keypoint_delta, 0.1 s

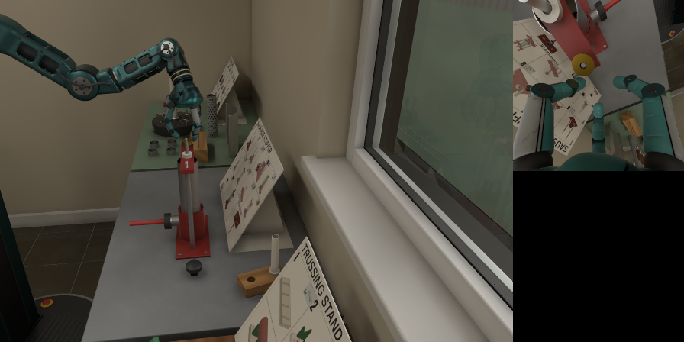R -203 472 1187, 0 100 -1, -62 0 79, 50, tips 0 -31 152, 30 17 153, -29 17 153. Base. Camera 766, 0 45 89, 100 -1 0

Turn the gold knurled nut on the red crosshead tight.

R496499472504500498498500505t500497501i499499500m500500500
